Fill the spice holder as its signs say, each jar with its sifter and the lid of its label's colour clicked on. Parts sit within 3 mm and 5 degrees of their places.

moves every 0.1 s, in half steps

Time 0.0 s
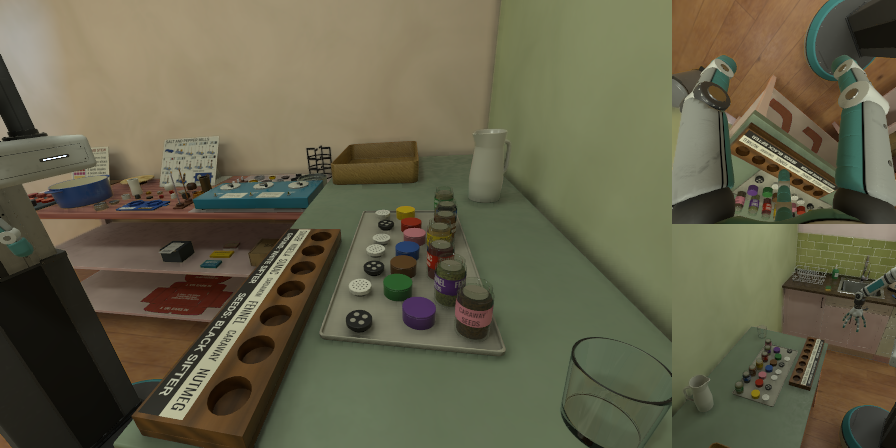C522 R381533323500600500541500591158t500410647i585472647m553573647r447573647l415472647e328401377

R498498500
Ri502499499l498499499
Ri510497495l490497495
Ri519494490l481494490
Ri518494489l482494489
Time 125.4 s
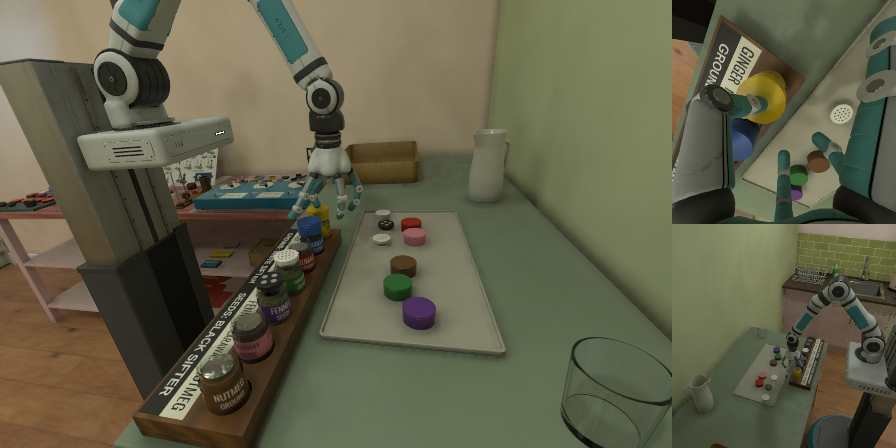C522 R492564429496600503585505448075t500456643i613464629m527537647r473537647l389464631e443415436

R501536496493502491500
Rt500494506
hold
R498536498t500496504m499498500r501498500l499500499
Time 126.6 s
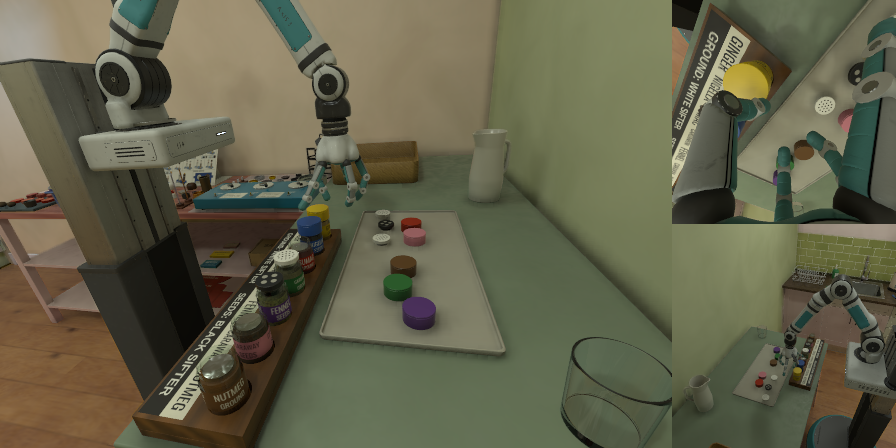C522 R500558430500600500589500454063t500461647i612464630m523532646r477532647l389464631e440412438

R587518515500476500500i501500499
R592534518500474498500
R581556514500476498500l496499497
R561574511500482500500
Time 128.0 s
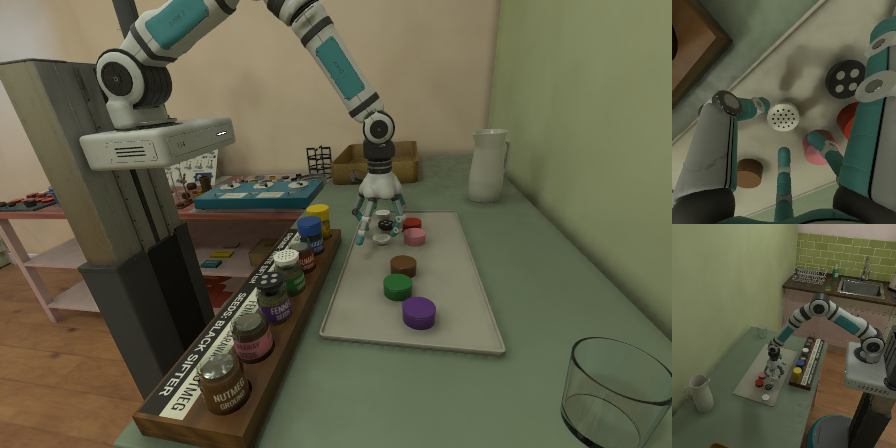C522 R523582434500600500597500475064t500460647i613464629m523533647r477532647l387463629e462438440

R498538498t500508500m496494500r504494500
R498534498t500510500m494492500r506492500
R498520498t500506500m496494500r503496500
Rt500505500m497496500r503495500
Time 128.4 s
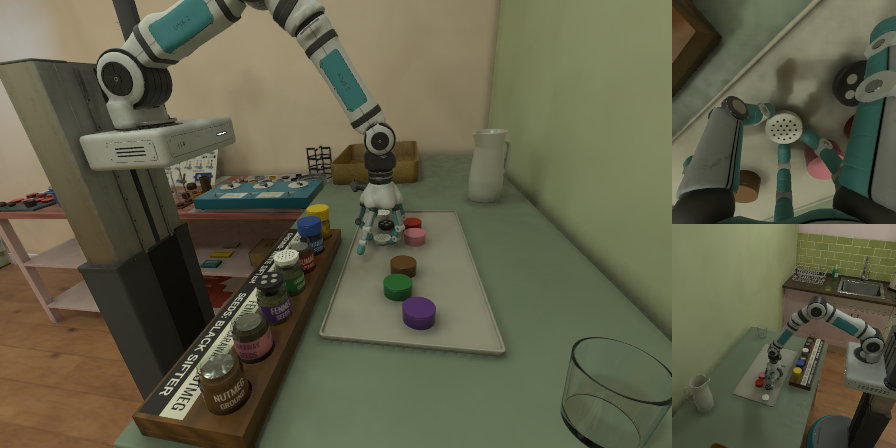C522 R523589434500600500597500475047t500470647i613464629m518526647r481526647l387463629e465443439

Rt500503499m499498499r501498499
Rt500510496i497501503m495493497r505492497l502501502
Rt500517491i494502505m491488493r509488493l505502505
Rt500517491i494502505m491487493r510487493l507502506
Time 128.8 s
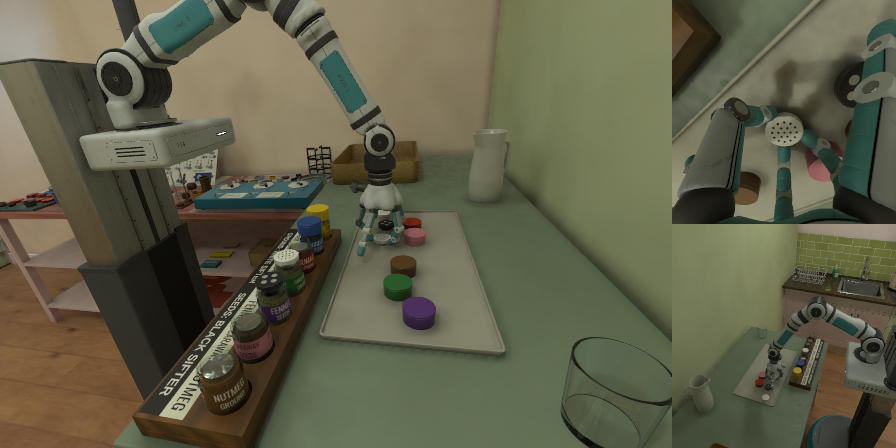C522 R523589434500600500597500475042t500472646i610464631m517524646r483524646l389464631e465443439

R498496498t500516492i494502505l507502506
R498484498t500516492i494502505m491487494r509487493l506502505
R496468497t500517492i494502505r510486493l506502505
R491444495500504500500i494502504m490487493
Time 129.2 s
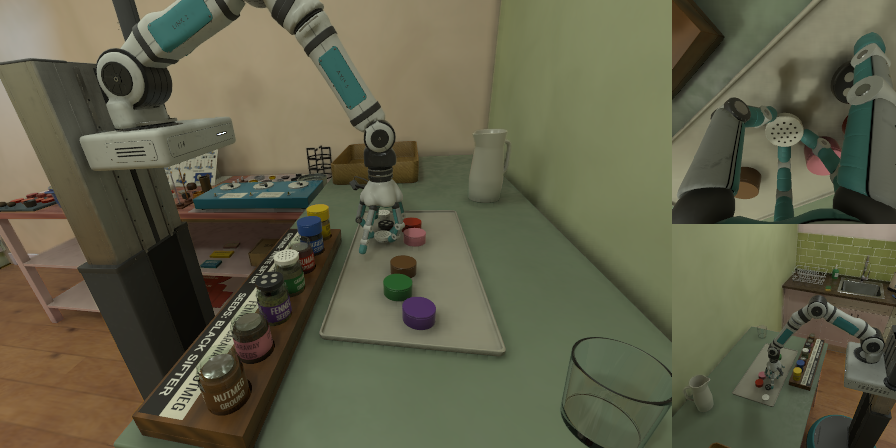C522 R523586434500600500597500475041t500473646i603467637m517524646r483524646l397466638e464440439

R482424487500508500500i493502504l503501502
R467412475500512500500i494502504r509486493
R453412462500520500500t500516492i493502504m491487493l501501501
R439426452500526500500r509487493l503501502
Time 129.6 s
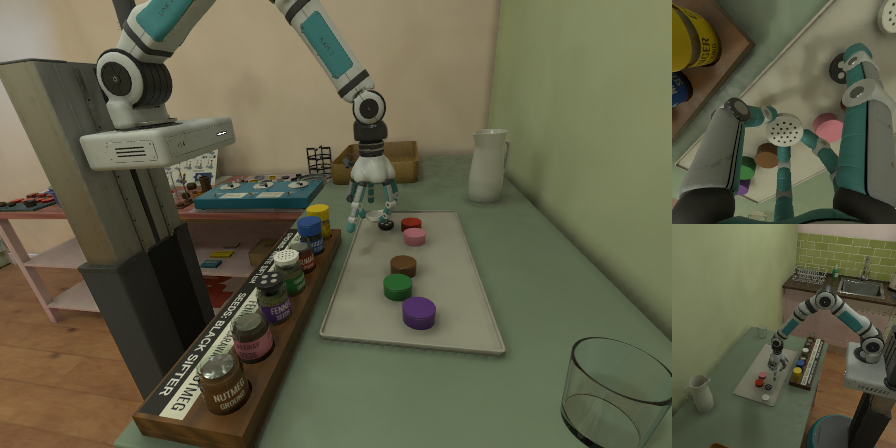C522 R517569429501600500594500466041t500473646i595469642m517524646r483524646l400467640e454426437

R426442442500532502500
R419456435500536502500i497501501m491488494l501500500
R415466432500538500500l501500500
R415470432500538500500i498501501l502500501
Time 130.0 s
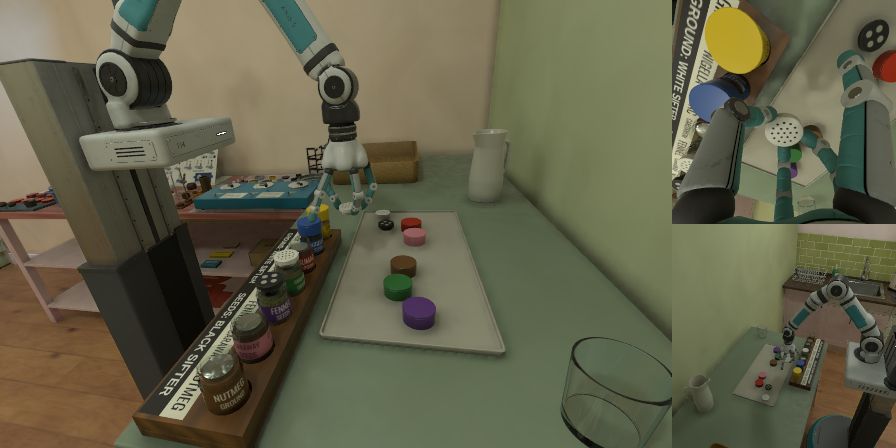C522 R500559416501600500582499442041t500473646i590471645m517524646r483524646l403468641e441414432

R415472432500538502500l504501502
R413480432500538502500
R415492434500536502500
R430512445500530500500t500516493i499500500l503501501
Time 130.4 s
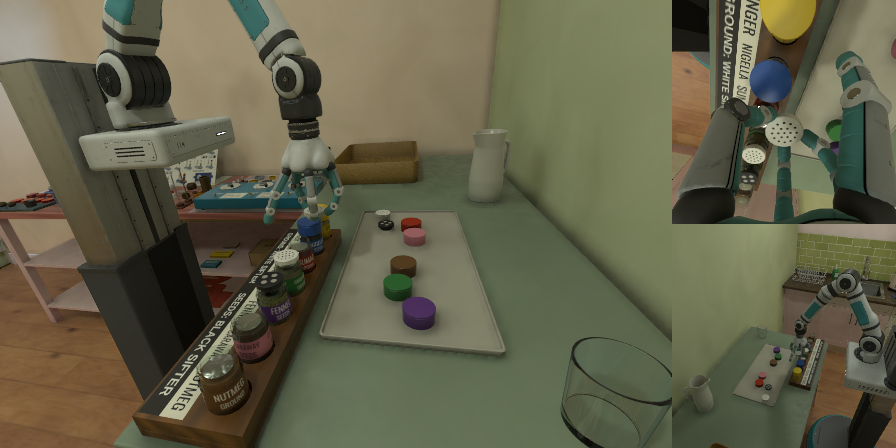C522 R482555402500600500562500422041t500473646i590471645m517524646r483524646l407469643e429408426

R449530460500522500500
R473534478498512502500l503501501
R489526492498504502500
R496514499
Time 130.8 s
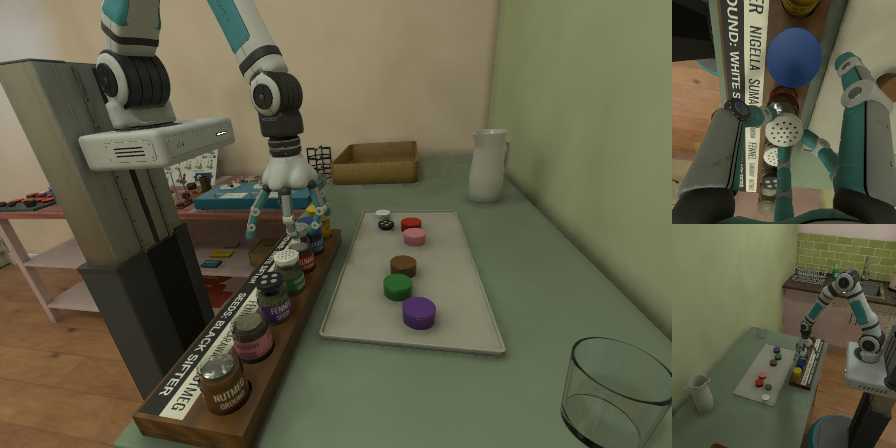C522 R475561396500600500554500416041t500473646i589471645m517524646r483524646l410470644e431410421

Rt500515493m492489494r509488494l501501501
hold
Rt500514493
Rr508489494
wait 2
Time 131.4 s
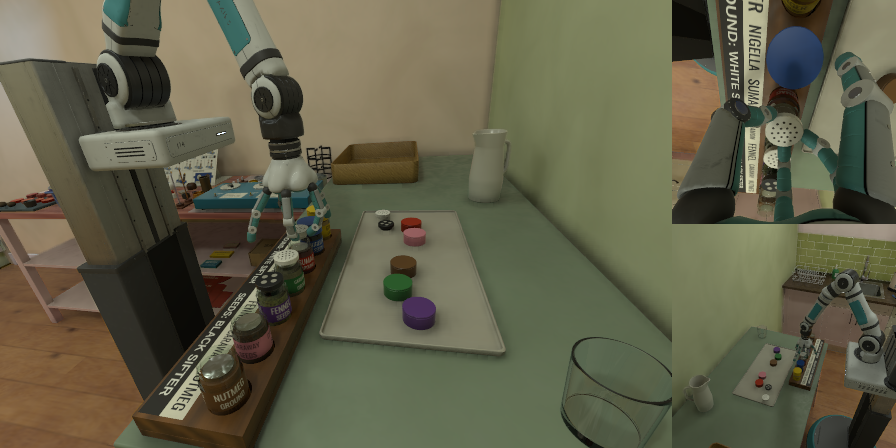C522 R475562396500600500554500416041t500473646i589471645m517524646r483524646l411471645e431410421

R496508501
R495516503
R495518503t500515493r509488494
R498516500
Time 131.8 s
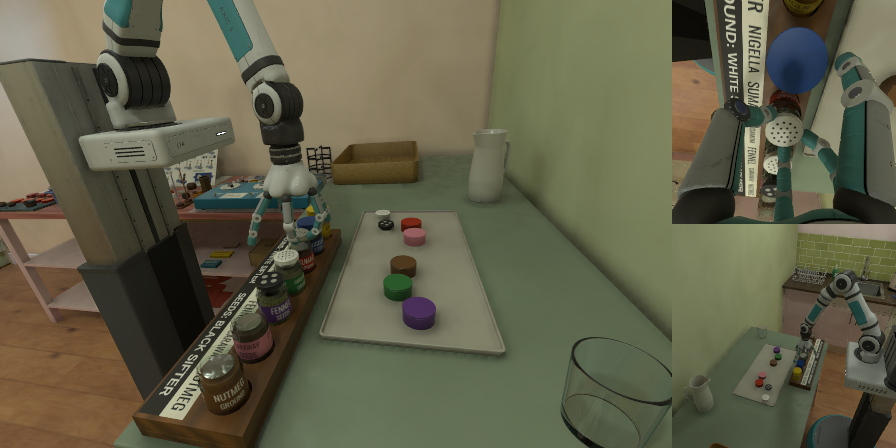C522 R474564397500600500554500416041t500473646i589471645m517524646r483524646l411471645e433412420

R496512499
R496508499
R498504500
hold
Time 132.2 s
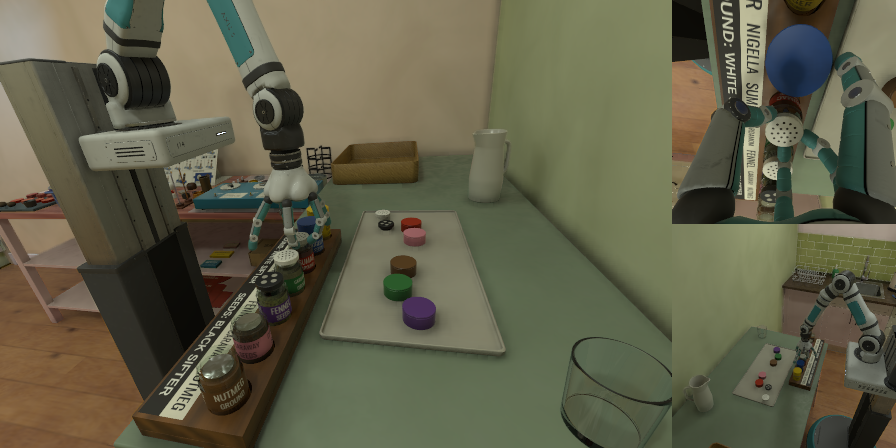C522 R474566397500600500554500416041t500473646i589471645m517523646r483524646l411471645e434413419

hold
Rt500508497m496494498r505494497
R498500500t500501500m500500501r501500500
Rt500499500m500501500r500501500
R498500500
R498498500t500499499m500501499r500500499
R498492500m501501500r499501500
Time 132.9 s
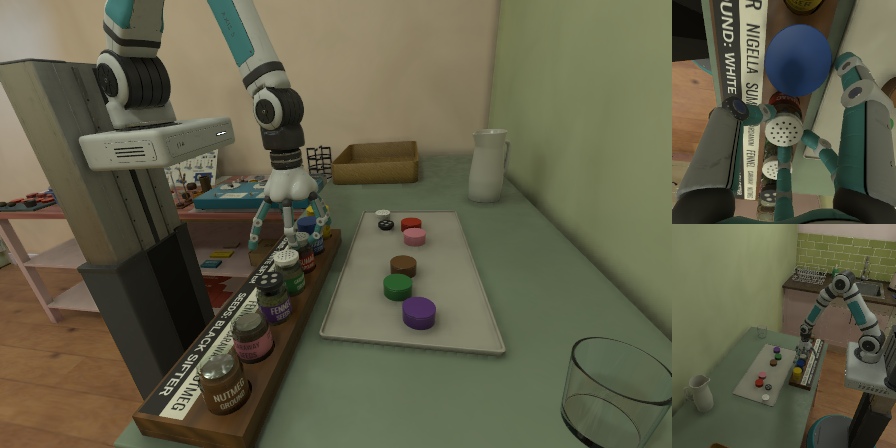C522 R474566397500600500554500416045t500470646i589471645m518525646r482525646l411471645e434413419

R501480496t500495500i502499499m503504500r497504500l498499499
R503472492t500489500i512496494m505507500r495507500l488496493
R509476483t500488500i516495491m507509500r494509500l482494489
R514486472i515495490m505506501l483494488
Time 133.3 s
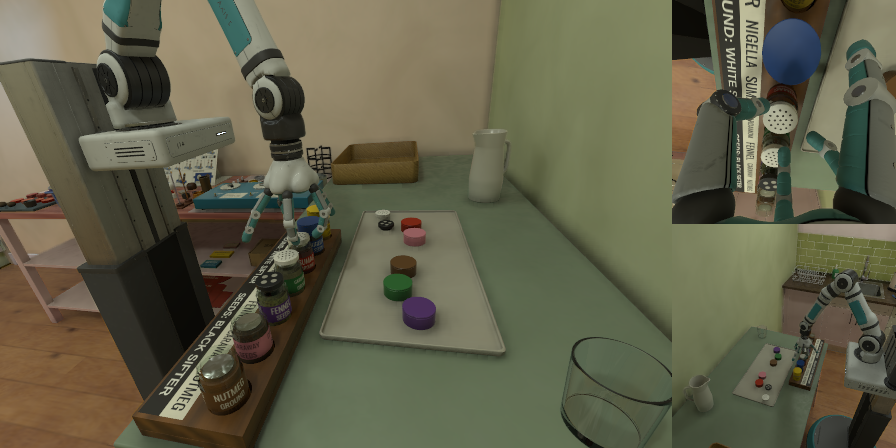C522 R476562394500600500554500416065t500459646i601467639m523533646r477533646l397467638e432411420

R522494465t500497501i511496491l488496491
R519500467i509497493l493498494
R514504476i506498495r499500500
R506508487
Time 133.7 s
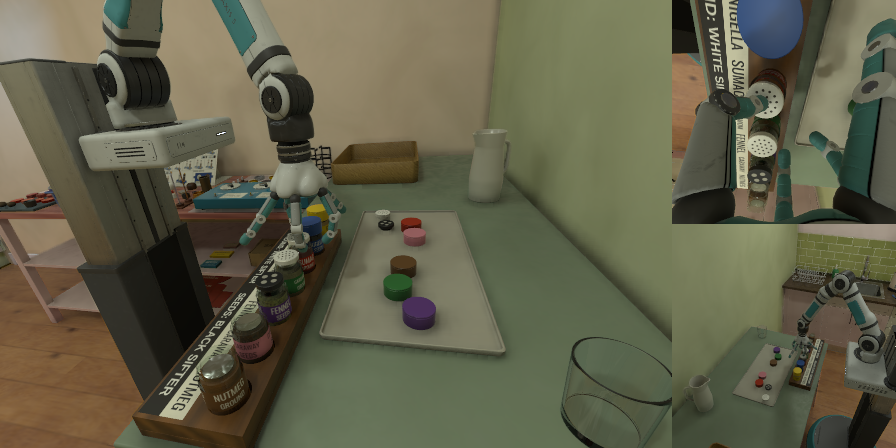C522 R480562388500600500554500416070t500457647i612464630m525534647r475535646l390464632e433413417

R501518496i501500499l497499497
R498526500i501500499
R498536500
R500544498498500498500t500499501
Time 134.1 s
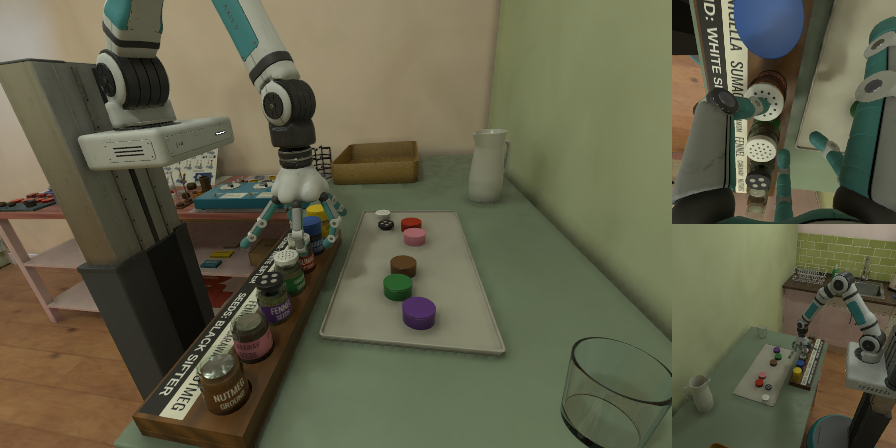C522 R480564388498600502554503416068t500460644i612464629m525534647r475535646l388464630e435415415

R501544496t500497502
Rt500496504
Rt500495505
R501538496t500494506
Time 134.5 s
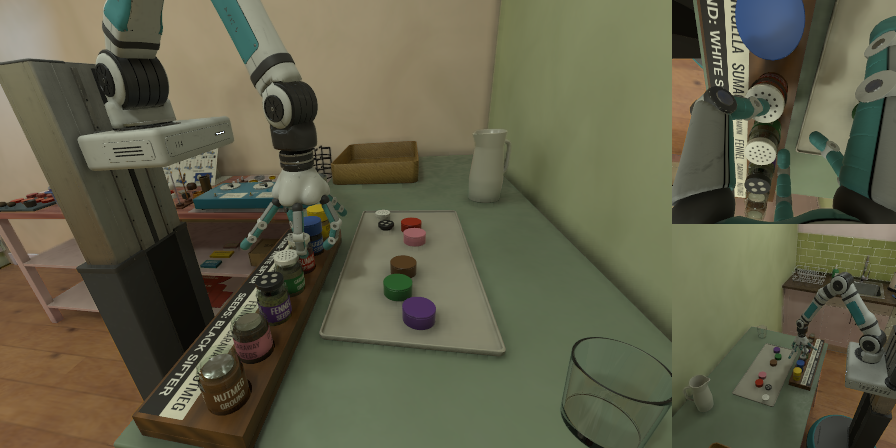C522 R480565388497600505554506416068t500460643i613464629m525534647r475535646l388464630e436417414

R499534496t500491506m502503500r499502500
R499514496t500490507
R499496496t500489506
R498486500
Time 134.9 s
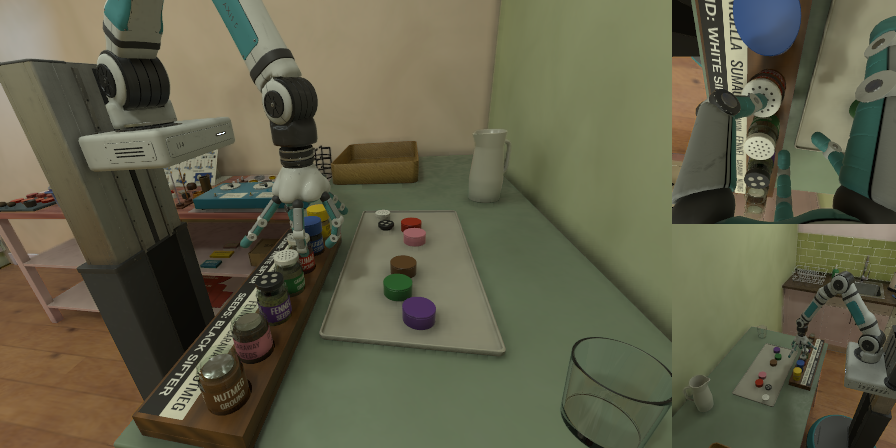C522 R481563387498600503554504416076t500453649i613464629m527537647r474536646l388464630e435415415

R496480501t500492502
R498472500t500498500
R505468495t500504498
R529474482498496500500t500506497
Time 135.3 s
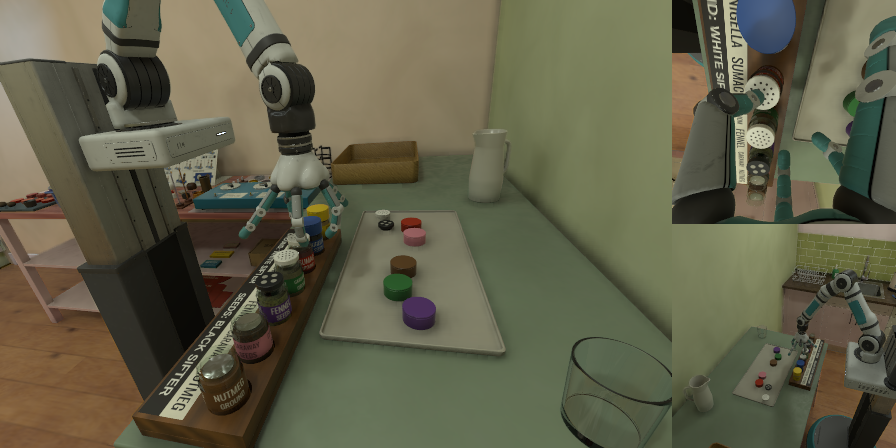C522 R481558387500600500554500416078t500450649i613464629m527537647r474536646l388464630e432412418

R553484470500494500500
R571504458500492500500
R580522452500490498500
R582536452500490498500
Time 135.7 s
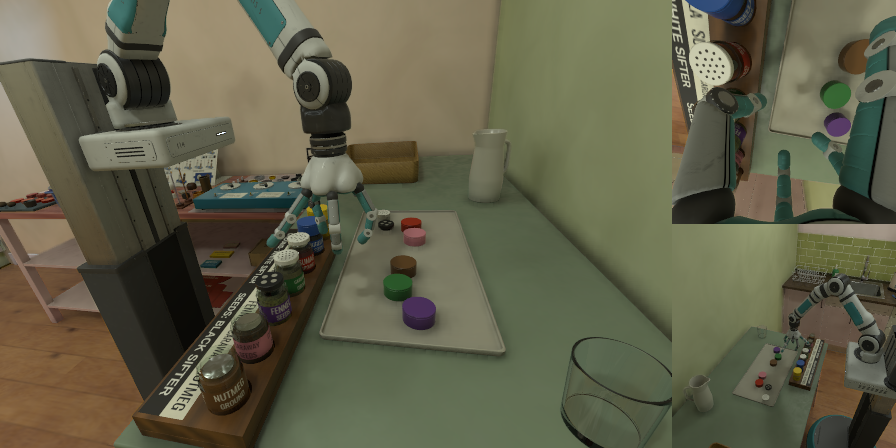C522 R498560377500600501560501420075t500454647i613464629m527537647r474537646l388464630e439419413

R580538452500490500500
R578540453498490500500
R580540454498490498500
R578544455500490498500
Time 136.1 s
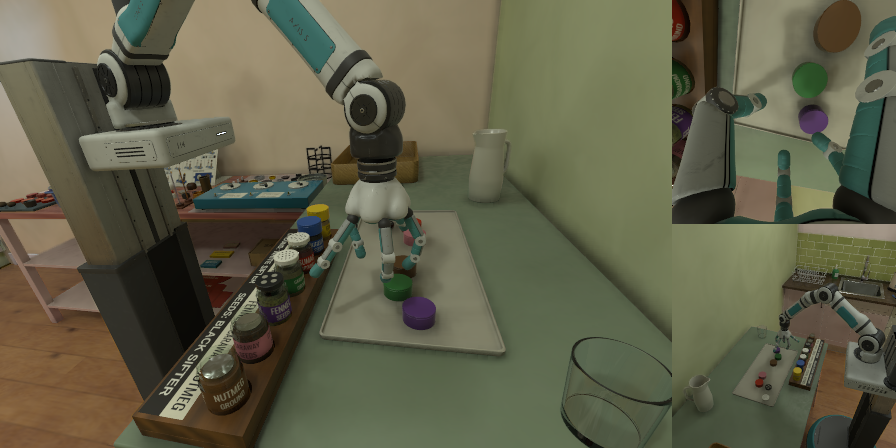C522 R516569367499600501565501424075t500454647i613464629m527537647r474537646l388464630e450435407

R573546457500492498500
R562548463498494498500
R547544473498494498500
R526534486
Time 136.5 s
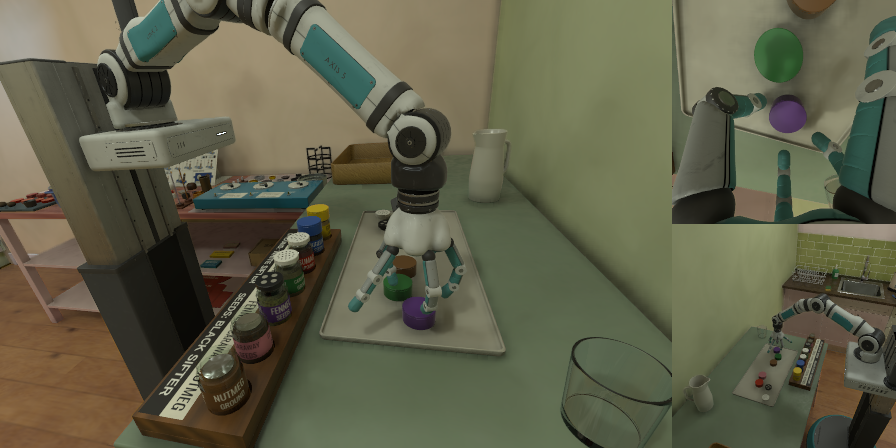C522 R528579360499600501569501428075t500454647i613464629m527537647r474537646l388464630e458454402

R509522493
R502510498
hold
R498498502
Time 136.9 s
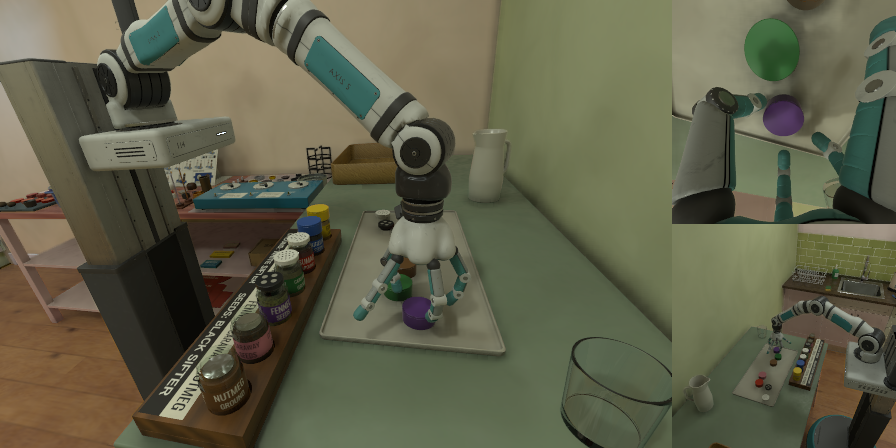C522 R529581359500600500569500428075t500454647i613464629m527537647r474537646l388464630e459458402

hold
hold
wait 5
R499516504t500504500m498497500r502498501l499500499
R499534504500498500500t500508500m496494500r504495501
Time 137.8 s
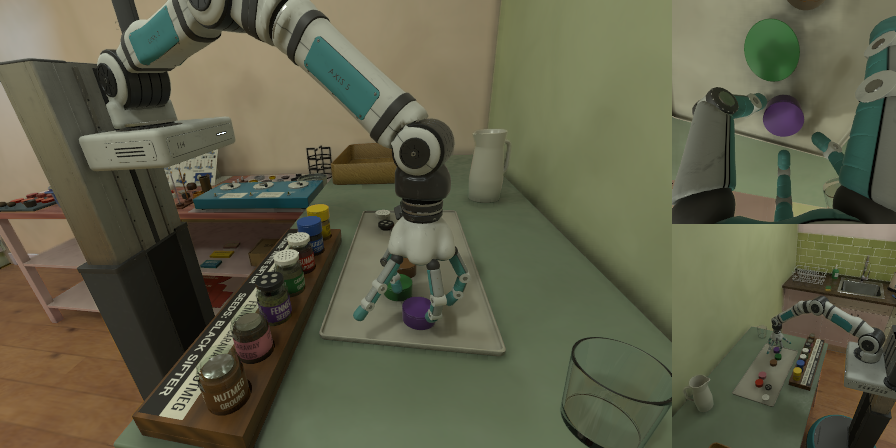C522 R529583359500600500569500428074t500455647i613464629m527537647r474536647l388464630e459459402

R500534502t500510500m494492500r505492500
R498520500t500506500r503495500
Rt500506500m497496500r503495500l498499498
Rt500503499m498498499r502498499
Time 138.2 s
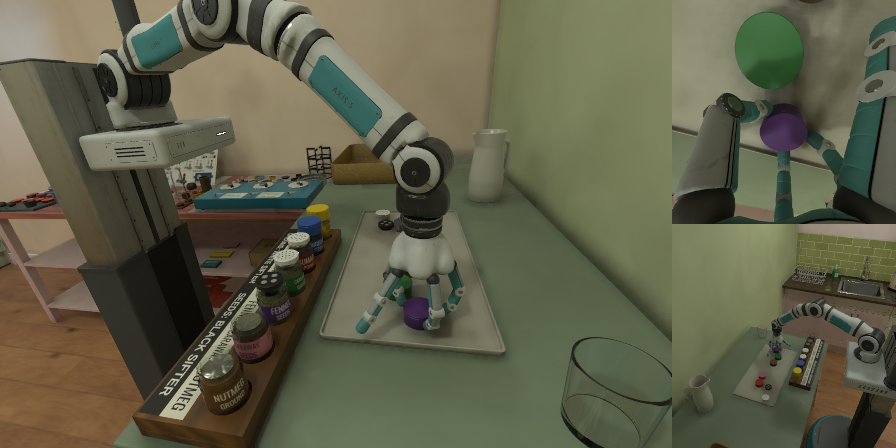C522 R529588359500600500570500428056t500465647i613464629m521529647r478530647l389464631e460463401

R498498502t500510496i497501503m495493497r506492497l501500500
Rt500516493i494502505m491488495r509488494l504501504
Rt500516493i494502505m491488495r509487494l507502506
R498496500i494502505m492489495l506502505
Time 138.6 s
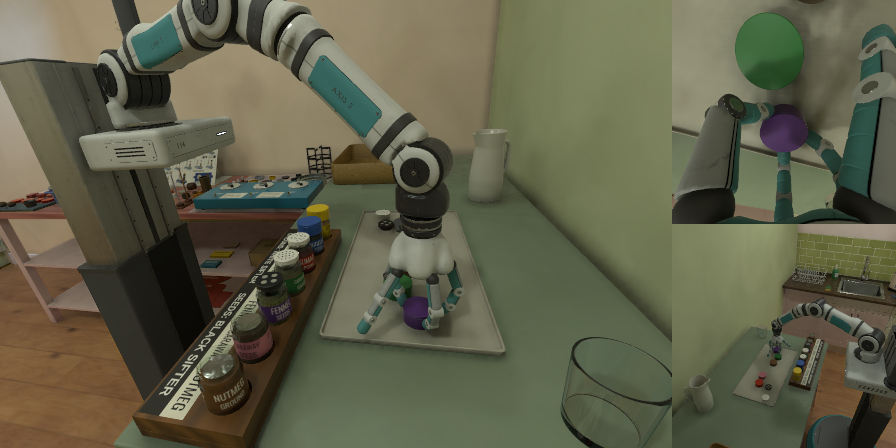C522 R529588360500600500570500428051t500467646i608465633m520527646r480528646l393465634e460463401

R498484500i494502505l506502504
R496468501t500515494i494502505l505501503
R490446500500504500500i494502504l504501503
R480426499500506500500i494502504l506502504
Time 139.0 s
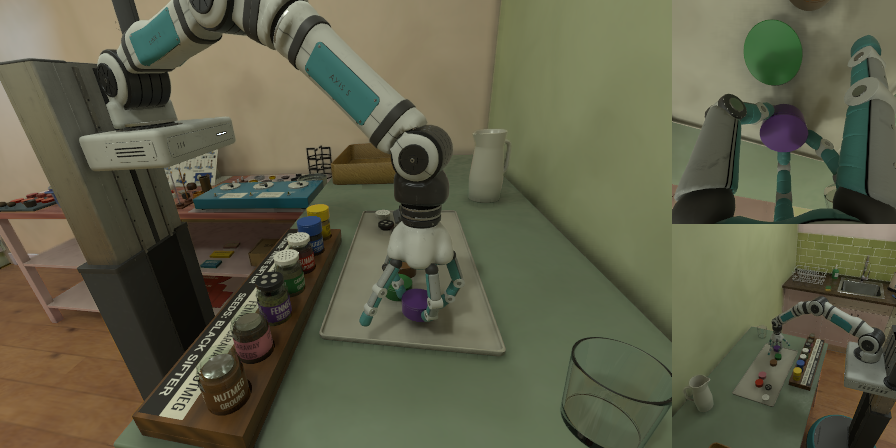C522 R528582360500600500569500427051t500467646i601467639m520527646r480528646l399467639e458458402

R458418500500510500500i494502504
R437420501500516500500i494502504r508488495l502501501
R421432498500522500500l501501501
R409448498500526500500i498501501l502501501
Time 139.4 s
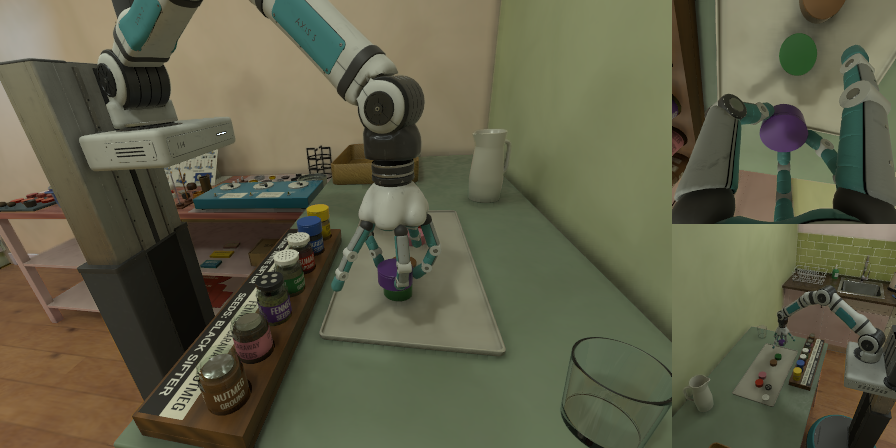C522 R516566359501600500560500420051t500467646i594470643m520527646r480528646l404469642e450438403

R401464499500528502500
R397472498502528502500l501500500
R395474498502528500500i499500500l501500500
R395474498500528500500i498500501l502500501
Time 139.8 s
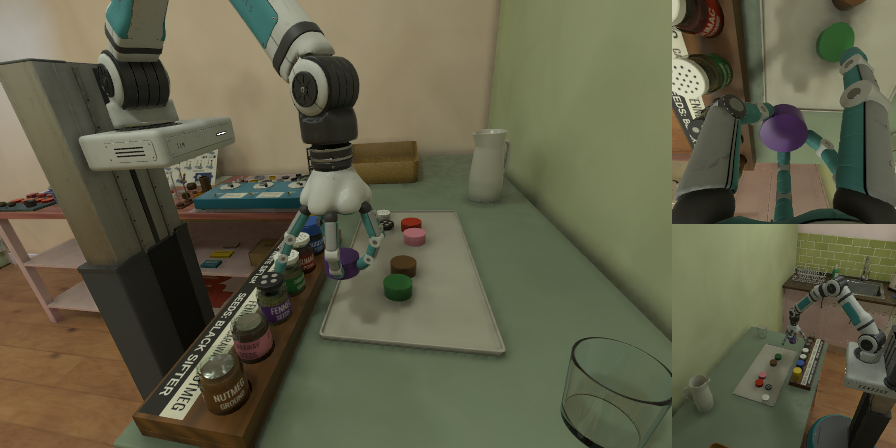C522 R495559359501600500542500409051t500467646i593470644m520527646r480528646l406470643e438424404

R395476498500528502500i498500501l503501501
R397482498500528502500
R409492498500524502500l502501501
R427500501502520502500
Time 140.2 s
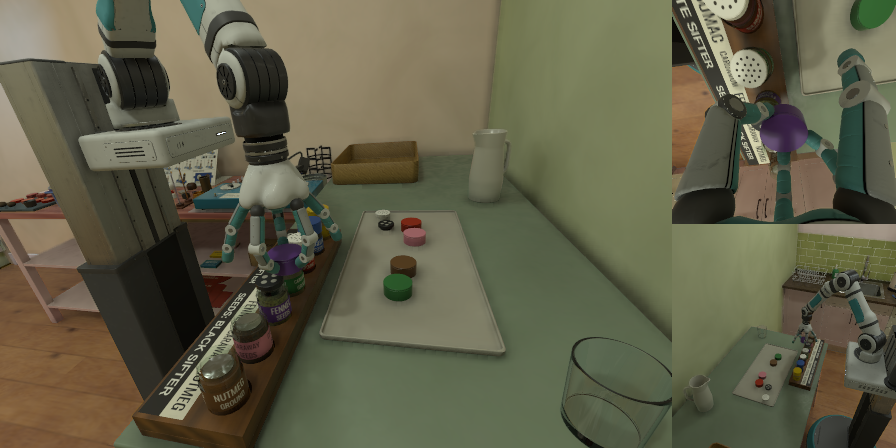C522 R473555359501600500523500403051t500467646i591470644m520527646r480528646l409471644e426415405

R453510501502512500500
R476514500500506500500
R490510500
hold
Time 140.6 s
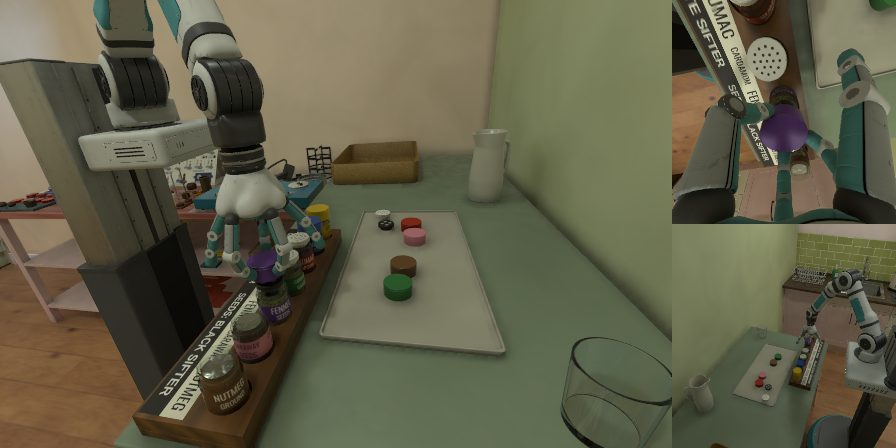C522 R467558359500600500517500401051t500467646i591470644m520527646r480528646l410471645e424414404

hold
hold
hold
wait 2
R500506502
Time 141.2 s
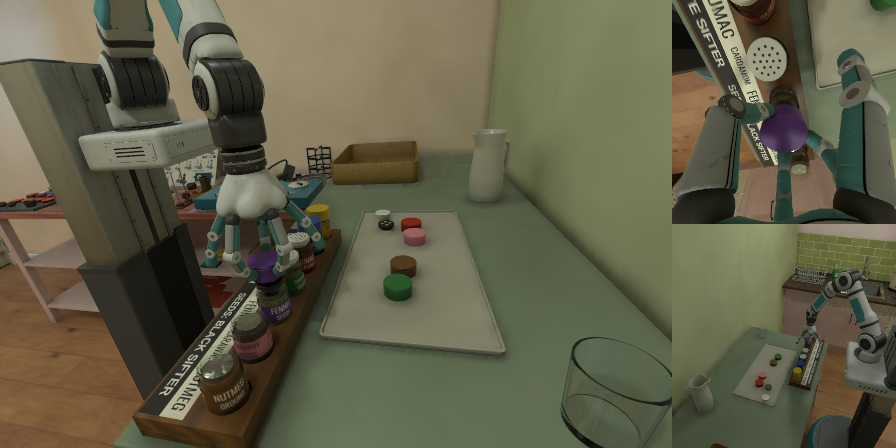C522 R467558359500600500517500401051t500467646i591470644m520527646r480528646l410471645e425414404

R500516502
R498520502
R498520502
R498522502
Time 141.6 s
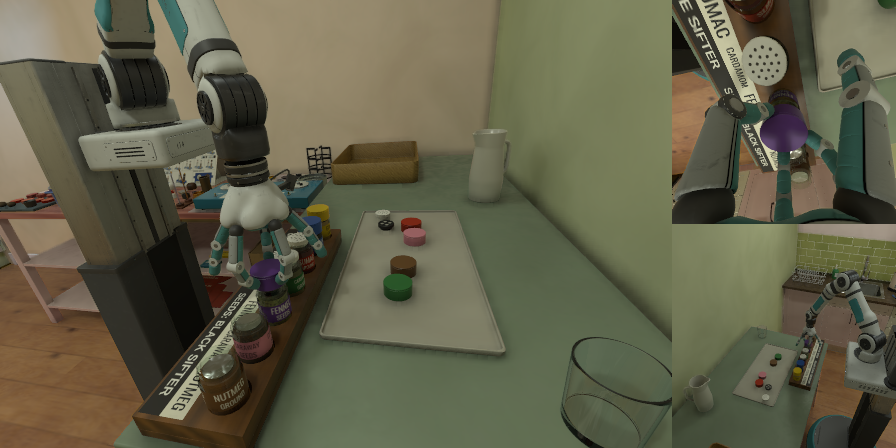C522 R467563359500600500517500401051t500467646i591470644m520527646r480528646l410471645e426417402

R498524502
R498520500
R498510500
R498504502
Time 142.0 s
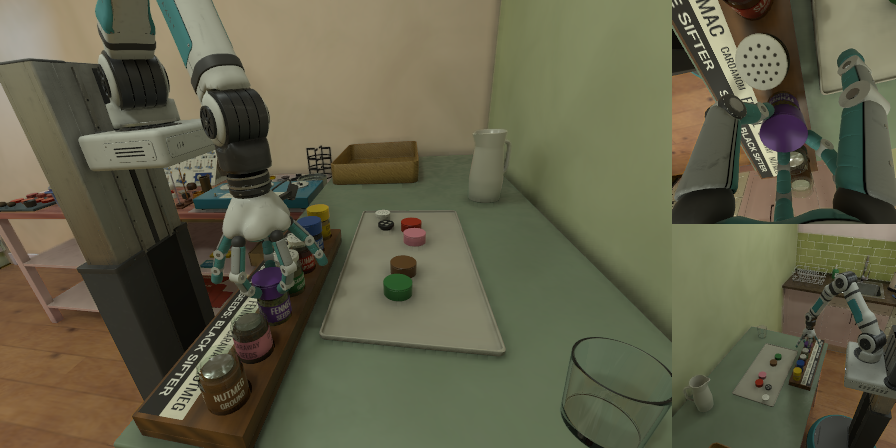C522 R467566359500600500517500401051t500467646i591470644m520527646r479528646l410471645e428419400

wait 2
R498500502t500511496m494492497r506491497l501500500
R498498502t500504499m498497499r502497499
Rt500499500m501500500r500501500l499500500
Rl499500500
R498496502m500501500r500501500
R498490500t500499500m500501500
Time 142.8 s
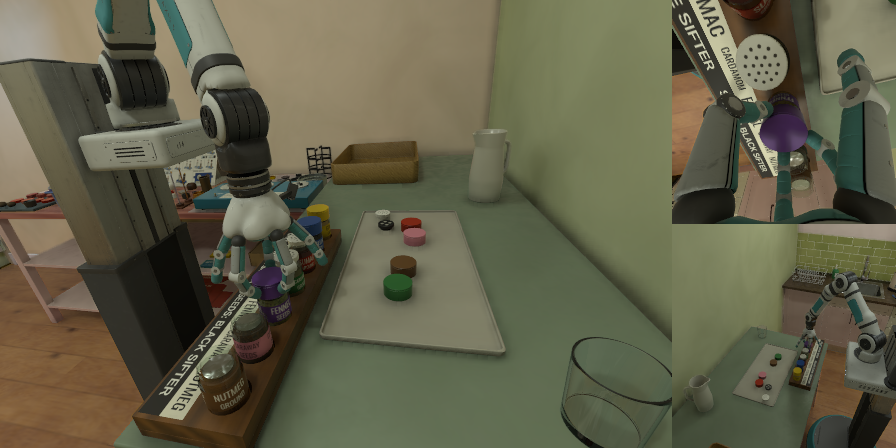C522 R467566359500600500517500401055t500465646i591470644m521529646r478530646l409471645e428419401

R499476496t500497500m502502500r498502500
R499464492t500492500i507498496m504505500r496506500l493498496
R503470480t500490500i513496492m506508500r494508500l487496492
R505484466t500492500i516495489r496506500l484495489
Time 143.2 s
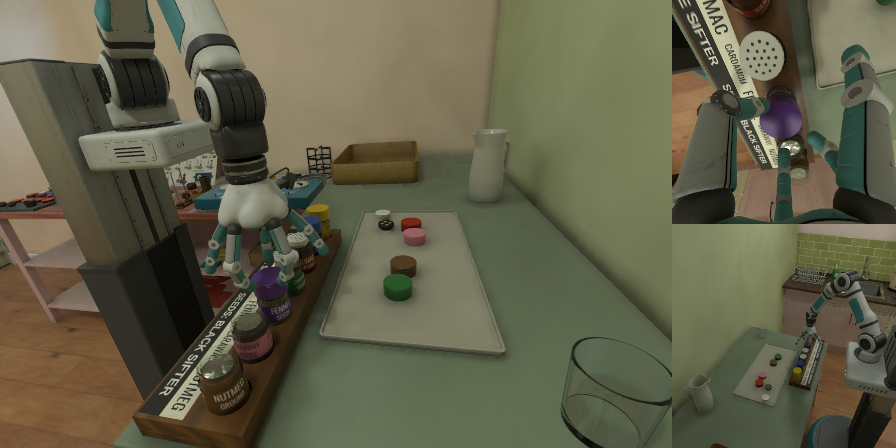C522 R467561357500600500517500401068t500458646i598468641m524533646r475534647l404469642e426417402

R507494457l488496491
R504500458i509497493l490496492
R503504470i506498495
R500510484l496498496
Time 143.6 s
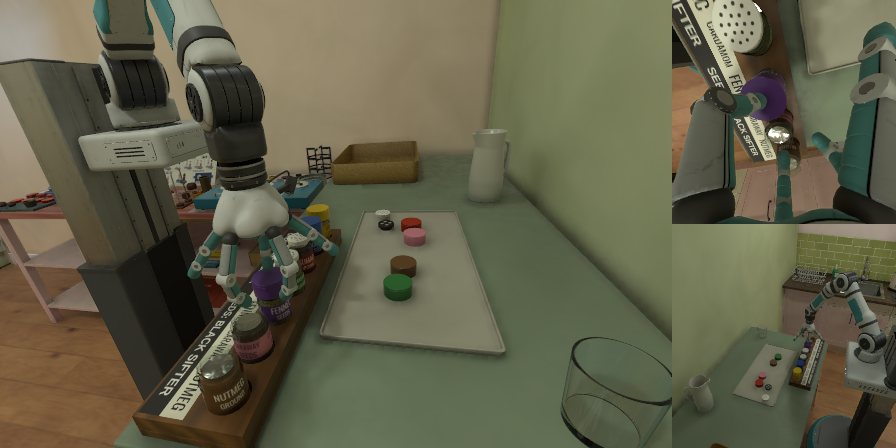C522 R469561348500600501517501401076t500454646i611464631m527537646r473538647l389464631e426420398

R499520496
R500526500i501500499
R498536502l499500499
R498546500t500499502
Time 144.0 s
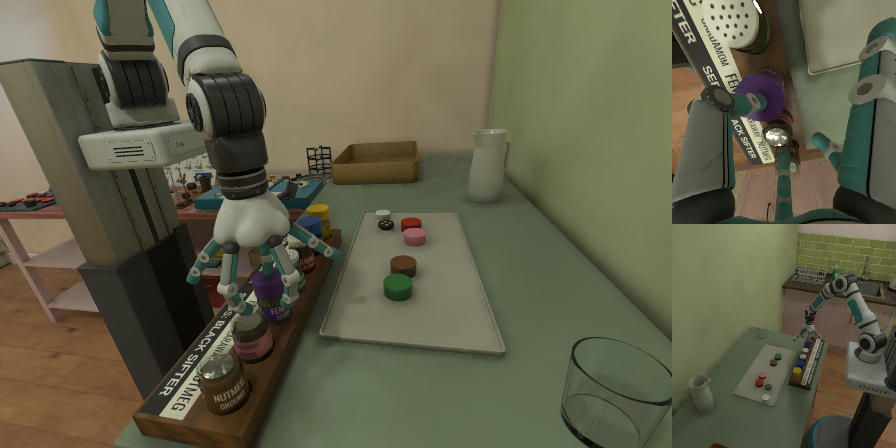C522 R469563348500600502517502402076t500455644i612464630m527537646r473538647l388463629e428422396

R498546500
Ri502499498
Rt500497505
Rt500496505
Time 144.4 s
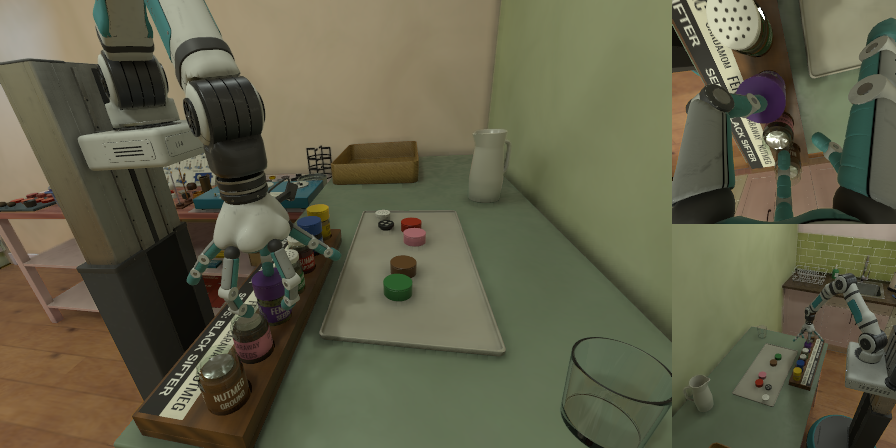C522 R469564348500600506517506402075t500456644i612463630m527537646r473538647l388463629e428424394

R498538500t500496504m499499500r501499500
R498518500t500500503m497496500r503496500
R498494500t500501502
R498482500t500502501m498497500r503496500
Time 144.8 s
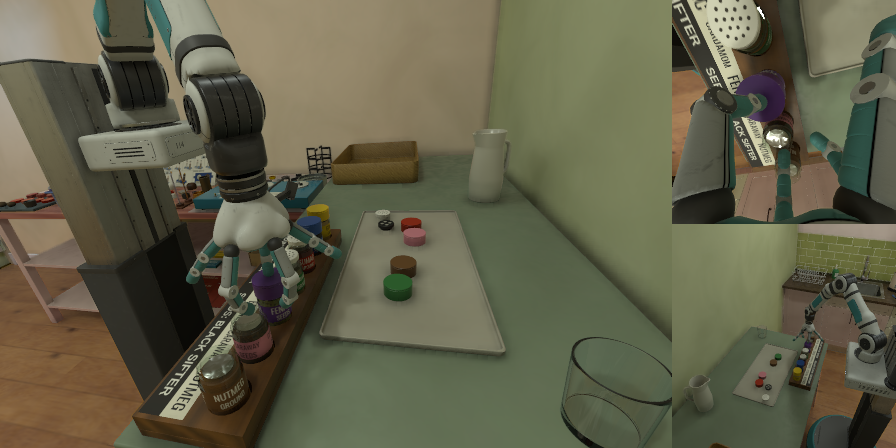C522 R469563348500600505517505402071t500455646i613463629m525534646r475535647l388463629e427422396

R500476502t500504500
R501470508i499500501m499498500r502498500l500500501
R505470519496502499500t500509498i497501503m495493498r505493498l502501502
R518474541t500501500i500501500m500500501r499500500l500500501
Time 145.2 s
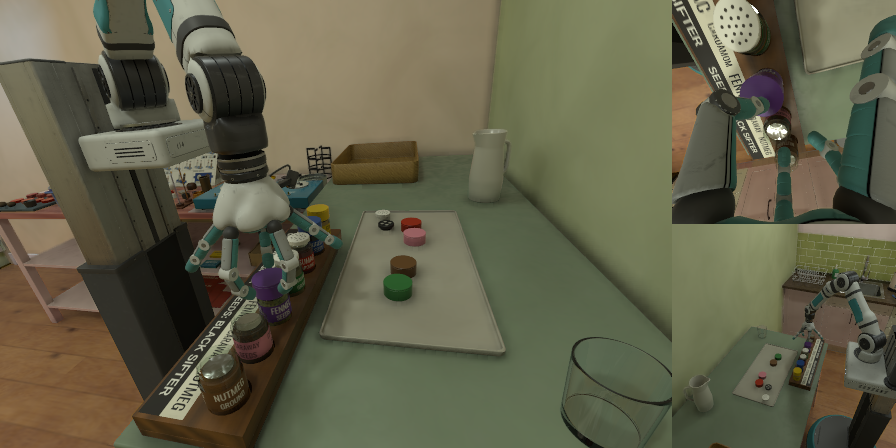C522 R470557349500600500516500401061t500461646i612463630m523531646r478531646l388463630e426418400

R533480564498504500500t500499501i501500499m501501501
R542488581500506500500m502503501r498503501
R547496592500506500500
R550502597500506500500r500501500
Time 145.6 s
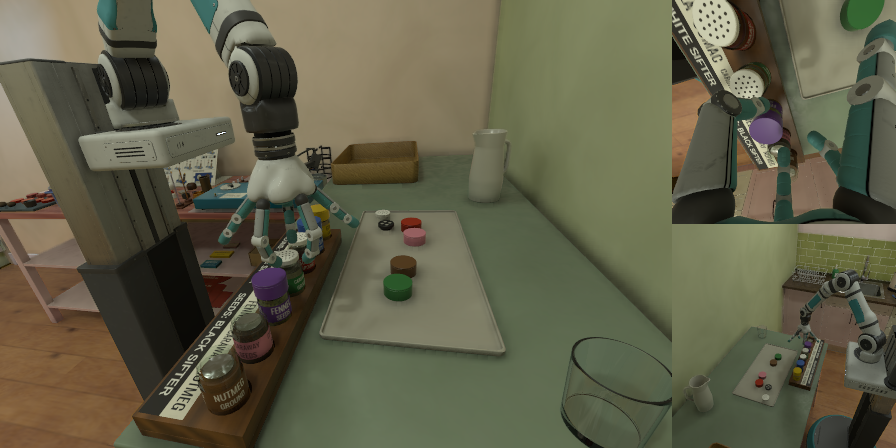C522 R477555363500600500513500401064t500460647i611464631m523532647r477532647l388463629e429414409

R550502597500506498500
R548504596502506498500
R548504594502506500500
R550506595500506500500
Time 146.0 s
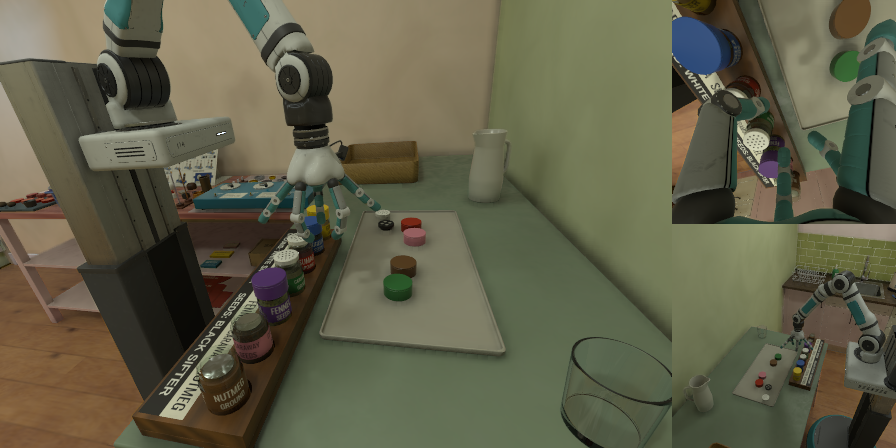C522 R490556386500600500508500400065t500460647i611464631m524533647r476533646l388463629e435414418

R550506595500506498500
R548504594502506498500
R548504594502506500500
R550504595500506500500
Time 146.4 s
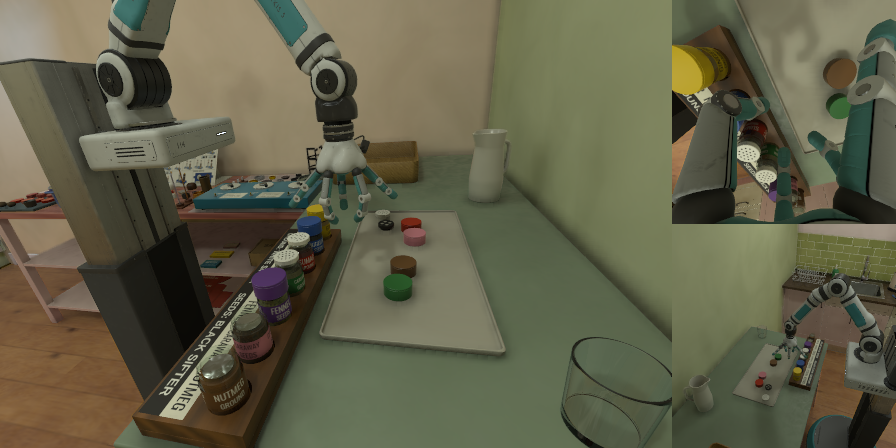C522 R502557407500600500503500400065t500460647i611464631m524533647r476533646l388463629e441415428

R548504594500506498500
R549504592502506498500
R549504592502506498500
R549504592502506500500
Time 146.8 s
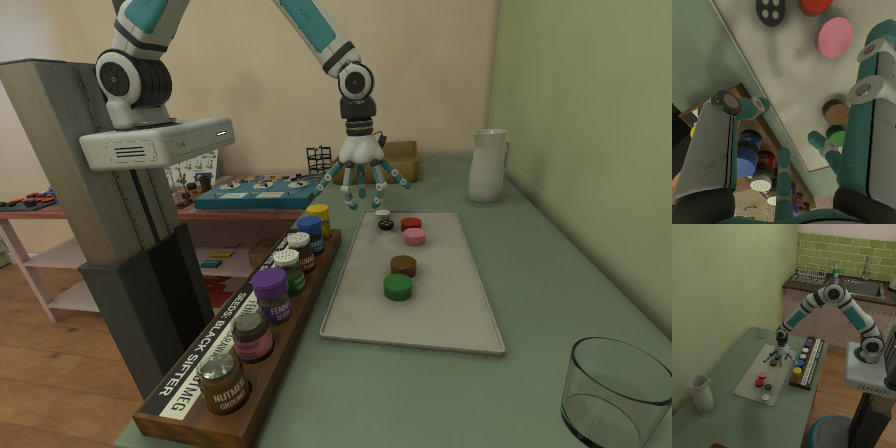C522 R513559427500600500498500400065t500460647i611464631m524533647r476533646l388463629e447418437

R549506592500506500500
R549516592500506498500
R545530588502506498500
R539552575
